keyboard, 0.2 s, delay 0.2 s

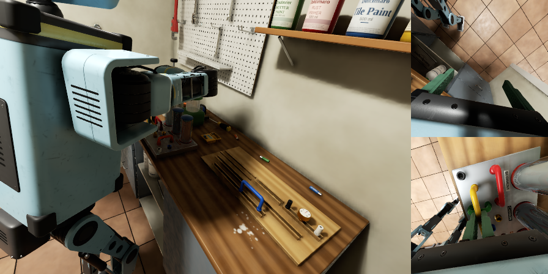R -225 442 877, 0 100 0, 84 0 54, 10. L -689 341 914, 1 100 0, -91 1 42, 110. Base. Camera 538, 6 50 86, 99 -12 0

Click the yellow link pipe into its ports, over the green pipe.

R> z21
